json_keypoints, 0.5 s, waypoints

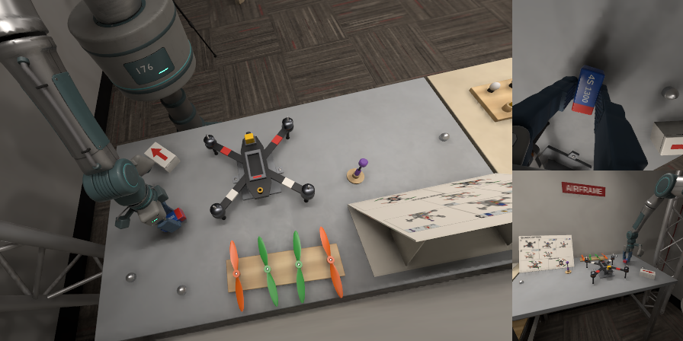R 639 -138 39, 0 1 -100, -99 -11 0, 33. Base. Camera 968 73 684, -45 10 -89, 45 89 -12
{"arm": {"points": [639.6, -138.3, 158.7, 665.8, -134.5, 38.7, 613.2, -140.6, 38.8]}, "base": [0.0, 0.0, 0.000]}

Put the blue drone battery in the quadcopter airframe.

{"arm": {"points": [639.7, -70.2, 252.4, 649.6, -74.2, 132.4, 631.1, -65.4, 132.3]}, "base": [-0.1, -0.2, 0.000]}
